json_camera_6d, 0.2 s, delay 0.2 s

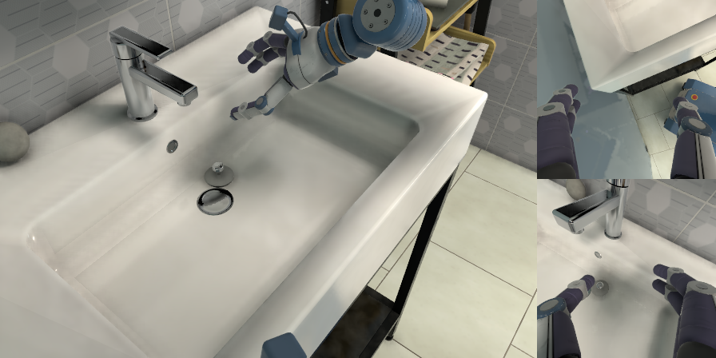R -33 -143 726, -77 22 60, 15 -85 50, 81, tips 0 -54 146, 12 45 147, -12 45 147. L -11 200 330, -37 36 85, 87 -18 45, 126, tips 0 75 145, 12 -74 147, -12 -74 147. Camera 580, -1 -70 -72
{"right": {"position": [-0.033, -0.143, 0.726], "rotation": [-0.624, -0.472, -0.623, 0.152, -0.855, 0.497], "gripper": 0.081, "thumb": [0.000, -0.054, 0.146], "index": [0.012, 0.045, 0.147], "middle": [-0.012, 0.045, 0.147]}, "left": {"position": [-0.011, 0.200, 0.330], "rotation": [-0.316, -0.915, 0.252, 0.874, -0.176, 0.454], "gripper": 0.126, "thumb": [0.000, 0.075, 0.145], "index": [0.012, -0.074, 0.147], "middle": [-0.012, -0.074, 0.147]}}

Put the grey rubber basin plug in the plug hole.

{"right": {"position": [-0.035, -0.121, 0.731], "rotation": [-0.773, -0.232, -0.591, -0.027, -0.918, 0.396], "gripper": 0.055, "thumb": [0.000, -0.039, 0.146], "index": [0.012, 0.033, 0.147], "middle": [-0.012, 0.033, 0.147]}, "left": {"position": [-0.011, 0.200, 0.330], "rotation": [-0.314, -0.916, 0.251, 0.874, -0.175, 0.454], "gripper": 0.126, "thumb": [0.000, 0.075, 0.145], "index": [0.012, -0.074, 0.147], "middle": [-0.012, -0.074, 0.147]}}
